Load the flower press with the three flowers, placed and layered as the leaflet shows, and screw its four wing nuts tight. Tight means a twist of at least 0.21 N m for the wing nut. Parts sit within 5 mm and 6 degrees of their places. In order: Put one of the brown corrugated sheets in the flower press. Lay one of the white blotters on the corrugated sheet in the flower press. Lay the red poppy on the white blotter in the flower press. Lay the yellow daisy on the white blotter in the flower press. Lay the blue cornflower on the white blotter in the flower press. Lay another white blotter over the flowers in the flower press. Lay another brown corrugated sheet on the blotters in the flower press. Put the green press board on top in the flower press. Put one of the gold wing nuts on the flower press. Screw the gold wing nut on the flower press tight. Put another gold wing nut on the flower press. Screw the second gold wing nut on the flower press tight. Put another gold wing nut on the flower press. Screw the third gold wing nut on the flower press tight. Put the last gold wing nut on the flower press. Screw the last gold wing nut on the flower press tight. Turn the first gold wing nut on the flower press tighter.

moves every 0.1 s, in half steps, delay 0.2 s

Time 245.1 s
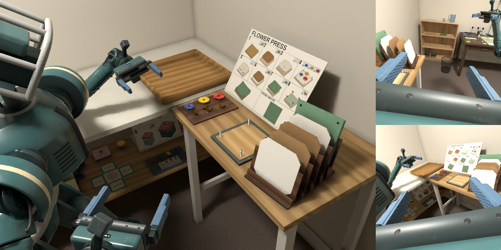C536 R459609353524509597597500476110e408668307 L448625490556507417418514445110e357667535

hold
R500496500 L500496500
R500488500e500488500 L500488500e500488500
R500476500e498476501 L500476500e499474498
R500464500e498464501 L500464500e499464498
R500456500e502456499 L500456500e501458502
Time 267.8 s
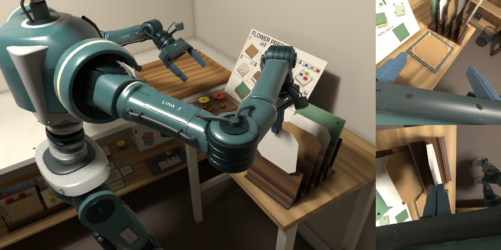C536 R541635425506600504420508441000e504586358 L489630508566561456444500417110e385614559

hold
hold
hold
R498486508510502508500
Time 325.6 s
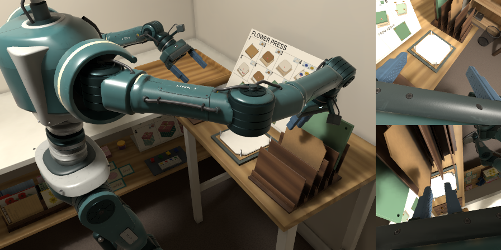C536 R559643438471593522412483457023e515583378 L490631508566562457445501416110e386616558

R538512505467484485500
R523512502480490491500
R508508502492494498500
R500504500497498499500
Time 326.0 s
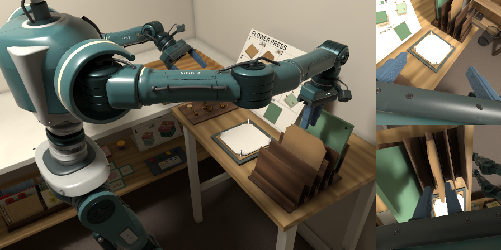C536 R568645439483598492416481449023e518581397 L490631508566562457445501416110e386615558

hold
hold
R497518495
R492536491
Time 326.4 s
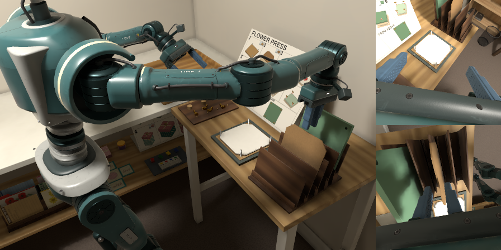C536 R569645439484598489417481448023e518581400 L490631508566562457445501417110e386616558

R491544489
R493538493500502500488
R492522495498502501500
R492506495498500504477
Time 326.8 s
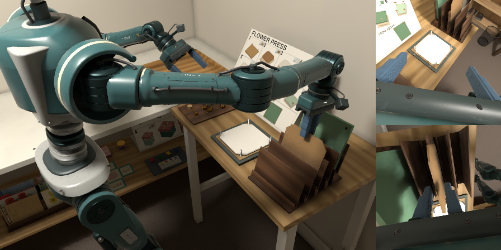C536 R567653437484598489417481448023e518584398 L490631508566562457445501417110e386616558

hold
hold
hold
R500496500
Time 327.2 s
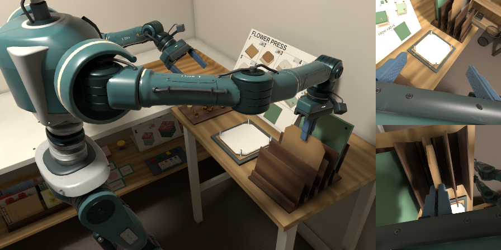C536 R566654436483598488417479449002e518585398 L490631508566562457445501416110e386616558

R500478500501500497500
R500454500503500493500
R493432497509500485500
R485420491516500476500
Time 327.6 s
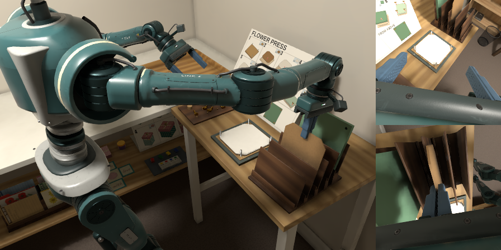C536 R566651436484598488417480448002e518584397 L490631508566562457445501416110e386616558

R476418484520500471500
R471424483521500469500
R473444486518500475500
R480460491513500480500
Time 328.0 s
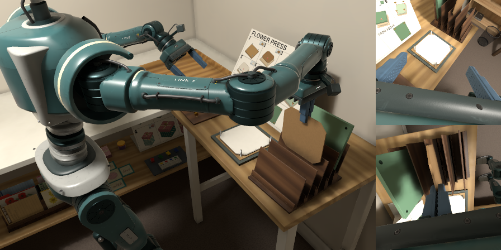C536 R563634434503600500415503447002e515577378 L490631508566562457445501417110e386616558

R491480496
R497494499503498498500
hold
R500502500500500500500
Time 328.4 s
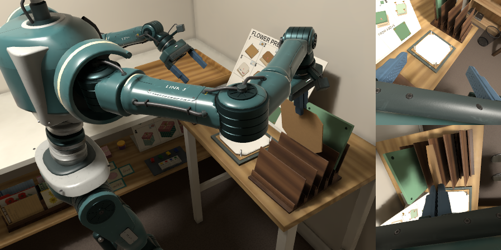C536 R559627432515598508416517448002e509575365 L490631508566562457445501417110e386616558

hold
hold
R495492508510502508500
R487484517522502520500e498496497
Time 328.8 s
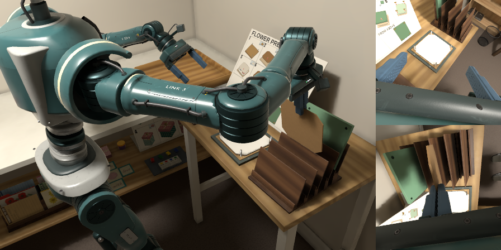C536 R559627432515598509416518448002e509575365 L490631508566562457445501416110e386616558

R481480526534506528500e496496493
R475478532541508536500
R469482533546512540500
R466488533547514542500
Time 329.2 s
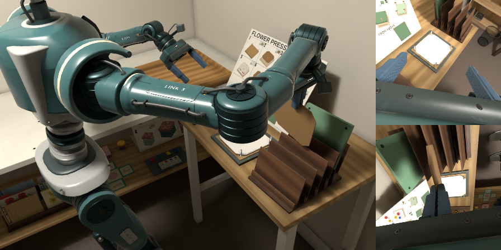C536 R556624437500596527412513454002e509575364 L490631508566562457445501417110e386615558

R467498530545518543500
R466506528543520544500
R464516525542522545500
R463522523541524543500
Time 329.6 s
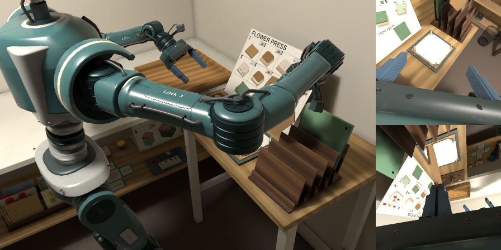C536 R549622444478578559406498467002e507578361 L490631508566562457445501417110e386615558

R459528521539526544500
R459530518538528542500
R461534517538530542500
R461538517536532543500
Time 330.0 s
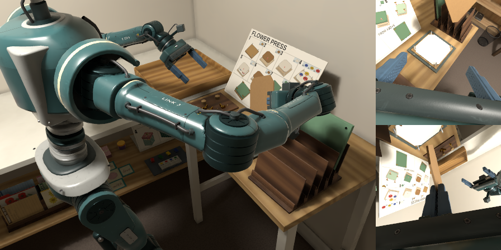C536 R540627449471547583405474481002e503582355 L490631508566562457445501417110e386615558

R463540516533532543500
R466544517533534543500
R467548518532536541500
R467552518531540542500
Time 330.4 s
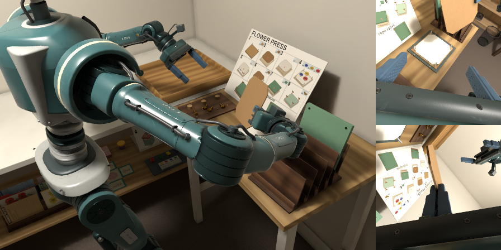C536 R532636452483516597414449494002e499587351 L490631508566562457445501417110e386615558

R469552519528540541500e501548516
R472554520528540541500
R477556524527544540500
R478560525524546539500
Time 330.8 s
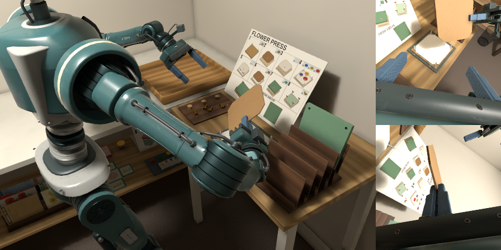C536 R525648456511492599434425502002e499596353 L490631508566562457445501416110e386615558

R481558530524546539500
R483560534522546540500
R485562537518548541500
R487560541514550538500e460590565
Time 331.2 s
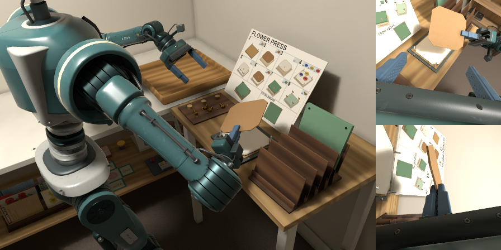C536 R520660462547483587460408504002e496614361 L490631508566562457445501416110e386615558

R492554545513550537500
R496550547509546534500
R495542538505536527500
R496528528503526520500
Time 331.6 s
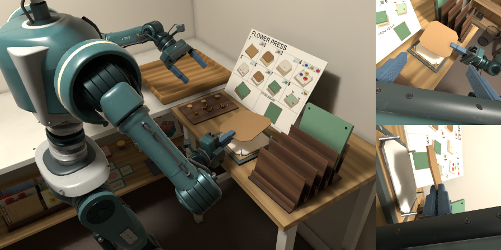C536 R518673472579492561488401503002e487634374 L490631508566562457445501416110e386616558

R498514515502514511500
hold
hold
hold
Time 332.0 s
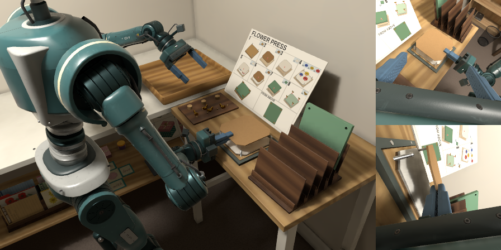C536 R517678477588502547501400502002e479643385 L490631508566562457445501416110e386616558

R502498503497498507500
R506500506492498514500
R506510506494500513500
R502522503496500509500
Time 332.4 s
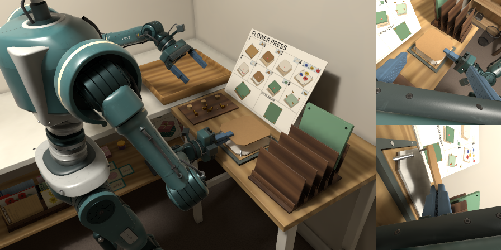C536 R517678477588505548504400503002e480642385 L490631508566562457445501417110e386616558

R500528500
R500526500
R500518500e501502509
R500508500
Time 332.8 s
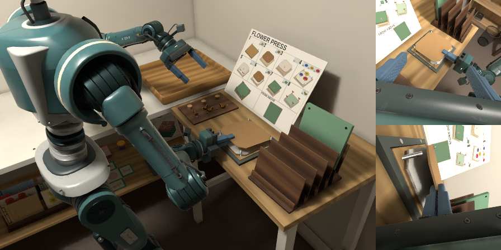C536 R518683478587512548510401506002e480643385 L490631508566562457445501416110e386616558

hold
hold
hold
R500500500500500500510
hold
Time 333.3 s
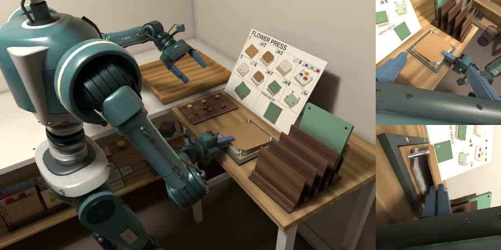C536 R518684478587512548510401506002e480643386 L490631508566562457445501416110e386616558

hold
hold
R491500496
R475500487
